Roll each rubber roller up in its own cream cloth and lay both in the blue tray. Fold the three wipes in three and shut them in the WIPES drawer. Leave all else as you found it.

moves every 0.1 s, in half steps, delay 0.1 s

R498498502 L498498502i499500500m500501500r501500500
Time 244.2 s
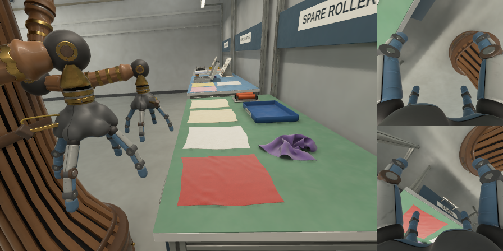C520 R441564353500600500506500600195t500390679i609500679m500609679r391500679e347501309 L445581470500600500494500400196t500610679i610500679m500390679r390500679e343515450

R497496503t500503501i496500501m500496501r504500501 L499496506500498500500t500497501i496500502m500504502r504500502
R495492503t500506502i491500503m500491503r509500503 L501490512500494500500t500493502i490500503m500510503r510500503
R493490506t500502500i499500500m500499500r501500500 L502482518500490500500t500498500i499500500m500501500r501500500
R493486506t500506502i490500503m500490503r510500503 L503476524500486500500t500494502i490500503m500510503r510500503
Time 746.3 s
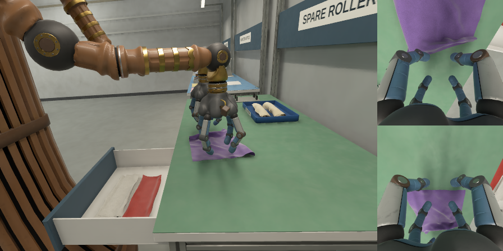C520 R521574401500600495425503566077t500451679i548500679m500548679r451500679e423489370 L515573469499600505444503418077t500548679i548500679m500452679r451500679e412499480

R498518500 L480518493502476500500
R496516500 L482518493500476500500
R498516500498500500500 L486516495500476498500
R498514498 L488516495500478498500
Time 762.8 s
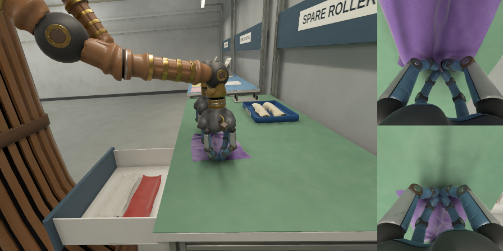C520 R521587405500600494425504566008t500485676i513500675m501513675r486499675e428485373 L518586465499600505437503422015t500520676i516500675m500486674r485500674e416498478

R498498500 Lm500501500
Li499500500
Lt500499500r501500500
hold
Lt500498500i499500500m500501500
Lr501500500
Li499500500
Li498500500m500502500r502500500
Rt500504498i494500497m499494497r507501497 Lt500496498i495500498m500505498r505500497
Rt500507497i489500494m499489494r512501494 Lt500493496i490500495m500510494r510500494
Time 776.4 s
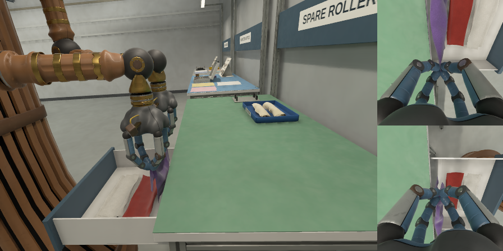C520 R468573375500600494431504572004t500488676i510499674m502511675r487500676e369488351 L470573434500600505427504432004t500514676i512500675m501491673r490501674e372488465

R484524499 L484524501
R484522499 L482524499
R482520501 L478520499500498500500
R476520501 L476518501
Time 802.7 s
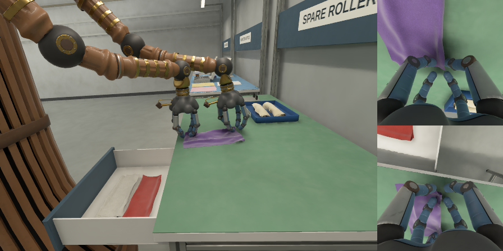C520 R491585461500600504559497581035t500473679i527500679m500527679r472500679e415488391 L549584470519598500421515559035t500527679i527500679m500473679r473500679e436486485

Rt500497500i503500500m500503500r498500500 Lt500502500i502500500m500497500r498500500
R498496498500498500500t500497500i503500500m500503500r497500500 L498496500t500502500i502500500r498500500
R498492498500496500500 L498492502t500503500i502500500m500497500r497500500
R498482496500494500500t500496500i504500500m500505500r495500500 L498482502i502500500e511492509
R498474492500494500500t500497500m500503500r497500500 L498474502t500502500i503500500m500498500r497500500
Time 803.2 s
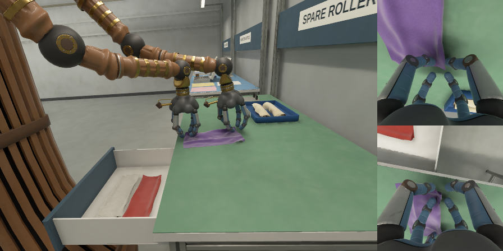C520 R491584461500600504558497581041t500469679i530500679m500530679r470500679e415488391 L549584470519598500421515559040t500530679i530500679m500470679r470500679e436486485

R499468490500494500500t500495500i506500500m500506500r494500500 L500466504m500498500
R499464490500492500500t500498500i503500500m500503500r497500500 L500464504t500502500i503500500m500498500r498500500
R501462490500492500500t500494500i506500500m500506500r494500500 L502464506m500498500
R501466488500494500500t500497500i503500500m500502500r498500500 L502466506t500503500i502500500m500498500r498500500
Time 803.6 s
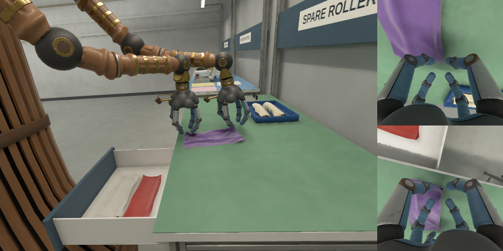C520 R491578460500600504553497585051t500465679i535500679m500536679r464500679e413490388 L550577472519598500421515559045t500532679i533500679m500468679r467500679e435486488

R499476488498494500500t500494500i506500500m500506500r494500500 L502472506t500502500m500498500
R499484486498490500500t500498500i503500500m500503500r497500500 L500478506500496502500t500502500i502500500m500497500r497500500
R503488482500482500500t500494500i507500500m500507500r493500500 L496484506500490502500
R507494478500476500500t500498500i503500500m500503500r497500500 L496488506500482502500t500502500i503500500m500497500r497500500
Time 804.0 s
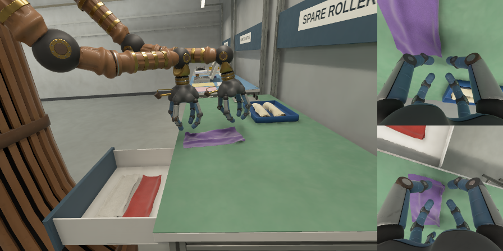C520 R491572458500600503548497588061t500459679i541500679m500540679r460500679e413491386 L551572473519598500420515558050t500535679i535500679m500465679r465500679e435486489

R509496472498474500500t500493500i507500500m500507500r493500500 L492490508498478502500t500502500
R512496465498474500500t500498500i502500500m500502500r498500500 L493488510498478500500t500503500i503500500m500498500r498500500
R514496461500474500500t500493500i507500500m500507500r493500500 L489490511500480500500
R514496457500474500500t500498500i502500500m500503500r497500500 L487492511500480502500t500502500i502500500m500498500r498500500
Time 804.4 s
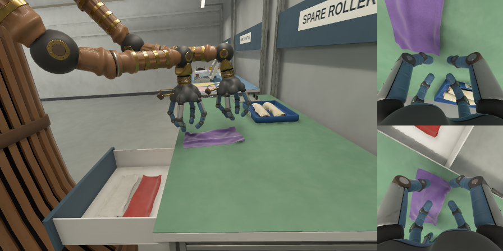C520 R494571452500600502530498595073t500454679i546500679m500546679r454500679e414492383 L550570475518598502412515545055t500537679i537500679m500463679r463500679e434486489

R516496455498472500500t500493500i507500500m500508500r492500500 L485492513498478502500
R520496453498472500500t500498500i502500500m500502500r498500500 L485492513498478502500t500502500i502500500m500497500r497500500
R520498451498474500500t500493500i507500500m500507500r493500500 L483494513500480502500
R520498451498474500500t500498500i503500500m500502500r498500500 L483494511500480502500t500503500i503500500m500497500r497500500
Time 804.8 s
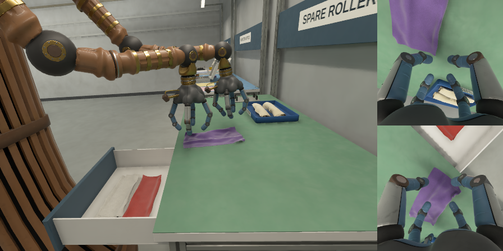C520 R498571442499600502509498600084t500448679i552500679m500552679r448500679e415493379 L547568479516599504406514530059t500539679i539500679m500461679r461500679e432488489

R520498453500474500500t500493500i508500500m500507500r493500500 L483494511500478502500t500502500
R520496457500474500500t500498500i502500500m500502500r498500500 L482494509500478502500t500503500i503500500m500498500r498500500
R518498461498474498500t500493500i507500500m500507500r493500500 L480494507498480502500
R518498465498474498500t500498500i502500500m500502500r498500500 L480496507498480502500t500502500i502500500m500498500r498500500
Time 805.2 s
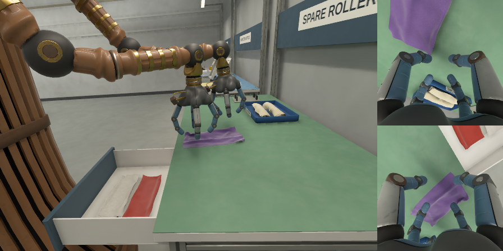C520 R503571432498600501489499599095t500442679i558500679m500557679r443500679e417493374 L544567481514599506402513514065t500542679i542500679m500458679r458500679e430490489

R515498471498474500500t500493500i507500500m500507500r493500500 L482496505500478502500m500498500
R513496477498474500500t500498500i502500500m500502500r498500500 L482496503500478502500i501500500
R511498483500478500500t500493500i507500500m500507500r493500500 L482498501498480502500
R509500488500484500500t500498500i502500500m500503500r497500500 L482498499498480502500t500501500i501500500m500499500r498500500
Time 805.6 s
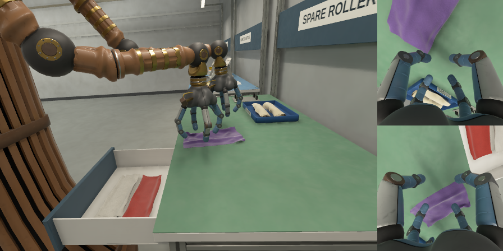C520 R507571427499600500471500596104t500438679i562500679m500561679r439500679e419492372 L540567483512599506401512500069t500544679i544500679m500456679r456500679e427491488

R509500490500488498500t500493500i507500500m500508500r492500500 L484496499500480502500
R509500489500488498500t500498500i503500500m500503500r497500500 L482496499500480502500i501500500
R509500489500488500500t500493500i508500500m500507500r493500500 L482498499500482500500
R509500489500488500500t500498500i503500500m500502500r498500500 L482500499500482502500t500501500i501500500m500499500
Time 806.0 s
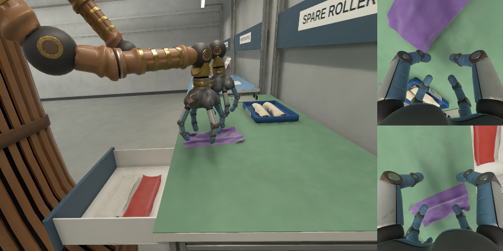C520 R510571424499600499458500591117t500432679i567500679m500568679r432500679e421491371 L537567483509599507402510482071t500545679i545500679m500455679r454500679e425493487

R507502490500488500500t500493500i507500500m500507500r493500500 L480498499498480502500
R508504492500488500500t500498500i502500500m500503500r497500500 L482496499498480502500
R508504492500488498500t500493500i507500500m500508500r492500500 L480498499500480502500
R508504492500488498500t500498500i503500500m500503500r497500500 L480498497500482502500t500501500i501500500m500499500r499500500
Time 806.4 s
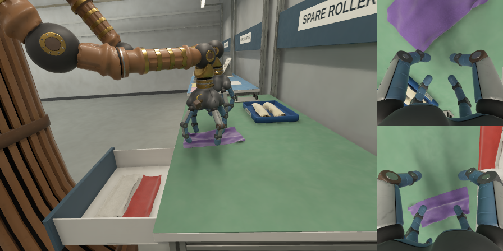C520 R512572423499600499451500587126t500427679i573500679m500572679r428500679e423490370 L533567483507599507405509470072t500546679i546500679m500454679r454500679e423494486

R508506492500488500500t500493500i507500500m500507500r493500500 L480498497498482502500
R508506492498488500500t500498500i503500500m500503500r497500500 L480498497498480500500
R508506492498488500500t500494500i507500500m500506500r494500500 L478498497500480502500
R506506494500488498500t500498500i503500500m500502500r498500500 L478498495500480502500t500501500i501500500m500499500r499500500
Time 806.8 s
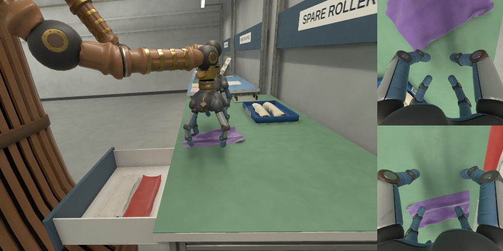C520 R514574421499600498443501582137t500421679i578500679m500578679r422500679e425489370 L529567483505600507410508456074t500547679i546500679m500454679r454500679e420496485

R506506494502488498500t500494500i506500500m500506500r494500500 L480498495500480502500
R504508494500488500500t500498500i502500500m500502500r498500500 L478498495498482502500
R504508496500488500500t500494500i506500500m500506500r494500500 L478496495498482502500
R504508498500488500500t500499500i502500500m500502500r498500500 L478498493498480502500t500501500i501500500m500499500r499500500
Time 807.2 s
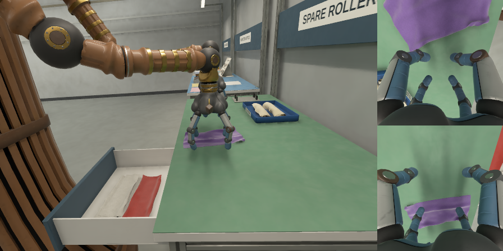C520 R516576420499600498435501576148t500416679i584500679m500584679r416500679e427488370 L524567482503600507419506442075t500548679i547500679m500453679r453500679e418498484

R504508496500488498500t500494500i506500500m500506500r494500500 L478498491500480502500
R502510496500488498500t500499500i501500500m500502500r498500500 L478498493500482502500
R500510496500488500500t500494500i506500500m500506500r494500500 L476498493500482502500e492504502
R502508498500488500500 L478498491498482500500
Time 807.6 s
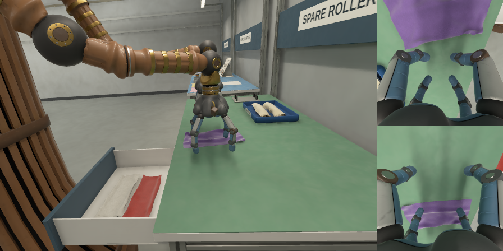C520 R517578420500600497429502570156t500412679i588500679m500588679r412500679e428487370 L520567481501600506427505431077t500548679i548500679m500452679r452500679e415499482

R500504498 L486498495498488500500
hold
hold
hold
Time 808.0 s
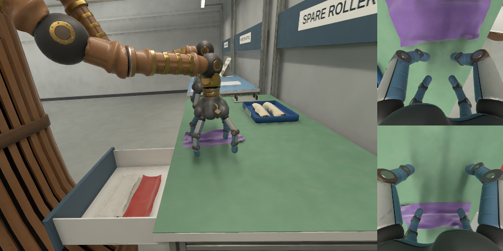C520 R518580419500600497424502565165t500408679i592500679m500592679r408500679e429486371 L517567480500600505435503424077t500548679i548500679m500452679r452500679e412500482

R498502498500498500500
R498506500
R500506502
R500506504
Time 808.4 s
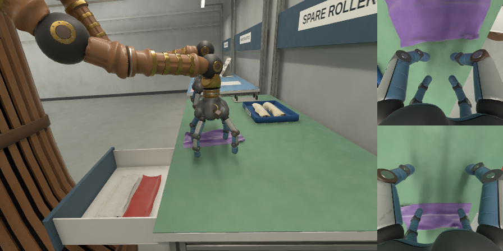C520 R518581419500600497424502564165t500408679i592500679m500592679r408500679e429486371 L517567480499600505435503424077t500548679i548500679m500452679r452500679e412500482

R498510504500498498500
R498510502
R498510502
R498510502502498500500
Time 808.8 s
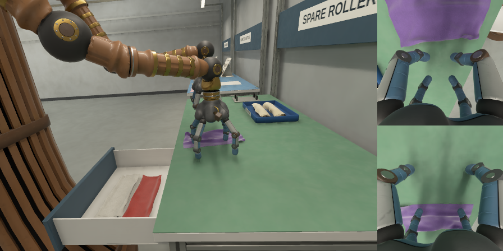C520 R518583421500600497423502564165t500408679i592500679m500592679r408500679e430484372 L517567480499600505435503424077t500548679i548500679m500452679r452500679e412500482

R498508502
R500504500
hold
hold
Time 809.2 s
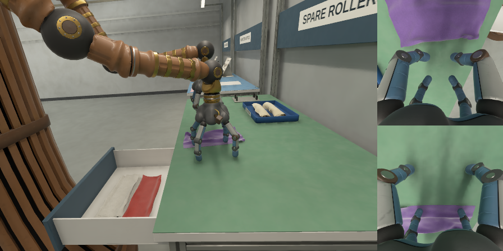C520 R519585422500600498422502563165t500408679i592500679m500592679r408500679e432483374 L517567480499600505435503424077t500548679i548500679m500452679r452500679e412500482

R496498498
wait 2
R498500498
R498502498
R496504498
Rr499500500
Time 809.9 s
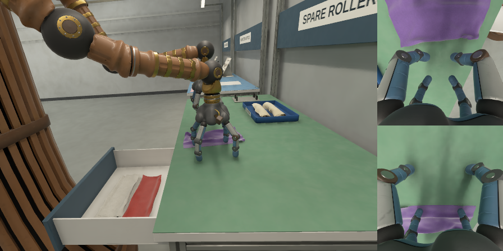C520 R519586422500600498422502563165t500408679i592500679m500592679r408500679e432483374 L517567480499600505435503424077t500548679i548500679m500452679r452500679e412500482

Rr498500499 L498498498
hold
R496504498m500501499
hold
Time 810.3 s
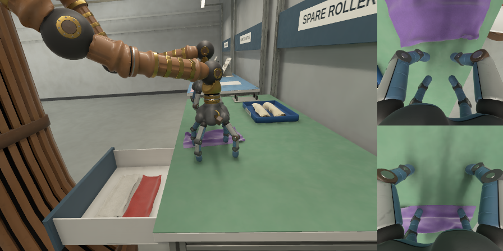C520 R519586422500600499422501563165t500408679i592500679m500592679r408500679e432483373 L517567480499600505435503424077t500548679i548500679m500452679r452500679e413500482

Rm500502500
Rm500502500r498500500
Rr497500500
hold
R496502496
R496502494
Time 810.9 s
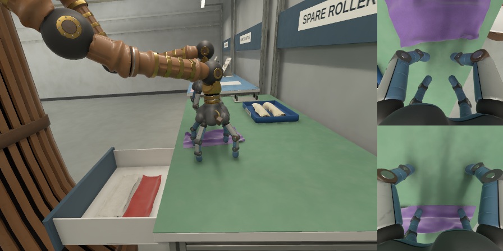C520 R519586422500600499422501563165t500408679i592500679m500592679r408500679e432483373 L517567480499600505435503424077t500548679i548500679m500452679r452500679e412500482

R497502490
R497502486m501502500
R497502484
R497502482r500498500
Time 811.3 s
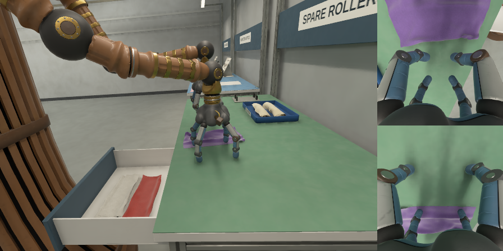C520 R519586421500600499422501563167t500408679i592500679m499594679r406502679e431484373 L517567480499600505435503424077t500548679i548500679m500452679r452500679e412500482

R497502478m503498501r501497501
R497502476r502497501
R499502474m503496501r503498501
R499504472m503496501
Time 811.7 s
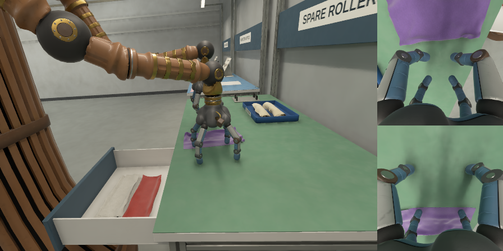C520 R519586417500600499422501563169t500407679i592500679m499596679r404501679e430485371 L517567480499600505435503424077t500548679i548500679m500452679r452500679e412500482

R498504470m503495501r504498501
R498504470
R498502470m503494501r505498501
R498504468m503494501
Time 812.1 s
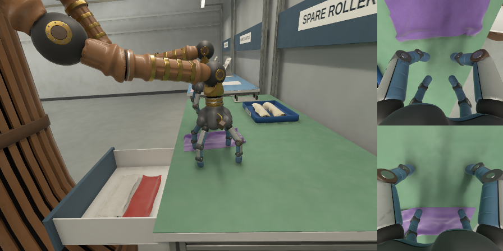C520 R520586412500600499422501563168t500407679i592500679m499595679r405501679e429486368 L517567480499600505435503424077t500548679i548500679m500452679r452500679e412500482

R498504468m503494500r505498500
R496504468r505498500
R496502470r505498500
R498502470m502495501
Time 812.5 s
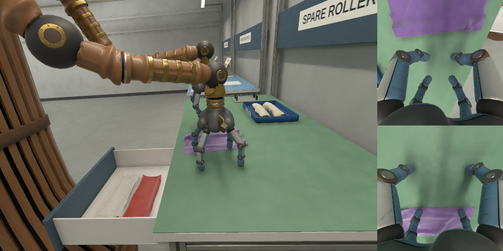C520 R520586407500600499422501563166t500407679i592500679m500593678r406500679e428488365 L517567480499600505435503424077t500548679i548500679m500452679r452500679e412500482

R498502470r504499501
R498504470
R499504472m501497501
R497504480
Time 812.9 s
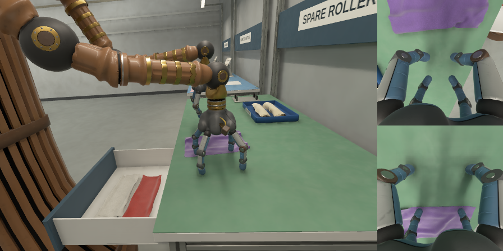C520 R520586401500600499422501563165t500407679i592500679m501592679r408500679e427489362 L517567480499600505435503424077t500548679i548500679m500452679r452500679e412500482

R497504488
hold
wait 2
R496504492
R497502490494500498500
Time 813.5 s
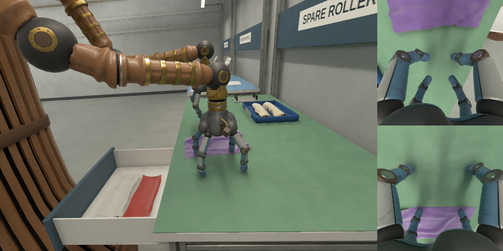C520 R521586399500600499422500563166t500407679i592500679m500593679r407500679e427489361 L517567480499600505435503424077t500548679i548500679m500452679r452500679e412500482

R497502488
R497504488
R497504484494500500500r503498501
R497502482m503494502
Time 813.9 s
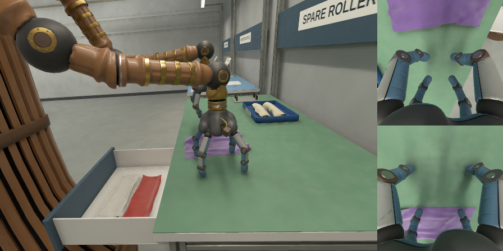C520 R521586398500600498422501563167t500407679i592500679m499594679r408500679e426490361 L517567480499600505435503424077t500548679i548500679m500452679r452500679e413500482

R497504478
R497504478496500498500
R497504476m503494501
R497504476
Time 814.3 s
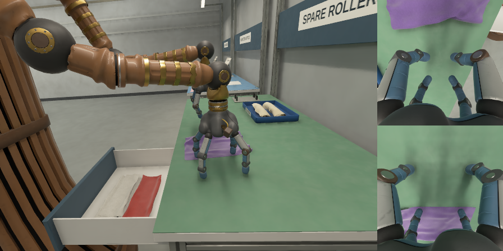C520 R521586395501600497422502563167t500407679i592500679m499595679r408499679e426490360 L517567480499600505435503424077t500548679i548500679m500452679r452500679e413500482

R499504474m504492501
R499502474
R499502474
R499504474r502500500
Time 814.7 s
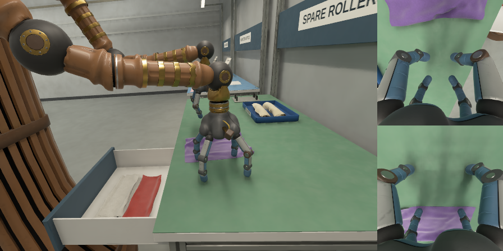C520 R521586391501600497422502563165t500407679i592500679m500593679r408499679e425491358 L517567480499600505435503424077t500548679i548500679m500452679r452500679e413500482

R497504472
R496502470r501500500
R498502468
R500504470m502495500
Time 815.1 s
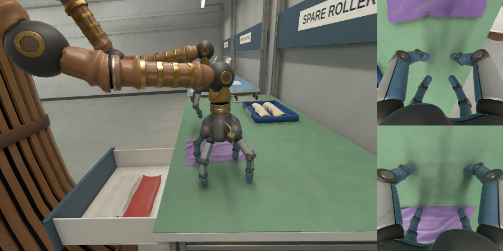C520 R522586386500600497422502563165t500407679i592500679m500592679r409499679e424491356 L517567480499600505435503424077t500548679i548500679m500452679r452500679e412500482

R500502468r500500499
R498502466
R498502466
R500502466m502497501r499500501
